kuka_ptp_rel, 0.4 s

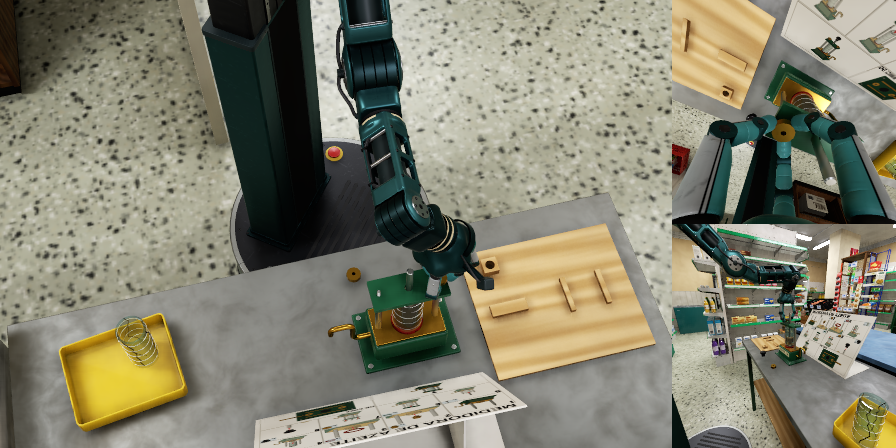R joints 56 38 56 40 -95 92, 414 -377 224, -1 0 -100, -81 -59 1, 21, tips 0 -19 151, 16 9 151, -17 10 152. Torso joints 841. Base. Camera 599 -1050 1668, -23 42 -88, 90 42 -4

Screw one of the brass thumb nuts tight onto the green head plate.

PTP_REL {A1 -1.14, A2 -6.60, A3 11.97, A4 -6.22, A5 12.90, A6 25.95}
GRIP(7.9)
SET_thumb({thumb_x 0.0, thumb_y -9.4, thumb_z 4.0})
SET_index({index_x 12.2, index_y 6.8, index_z 6.9})
SET_middle({middle_x -13.0, middle_y 7.7, middle_z 7.4})
